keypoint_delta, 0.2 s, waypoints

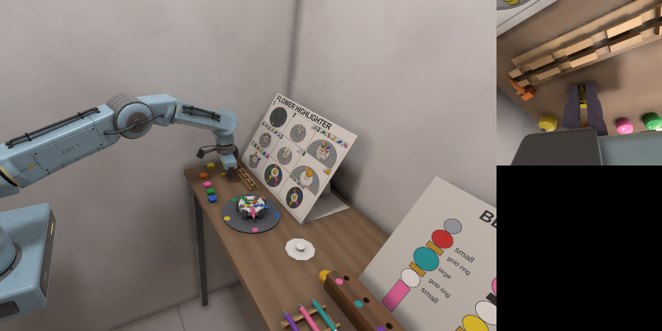R -58 582 935, 8 100 2, 27 -1 -96, 8. Base. Camera 596, 2 51 86, 100 -3 0

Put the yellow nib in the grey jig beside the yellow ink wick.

R500485497503501496499501504
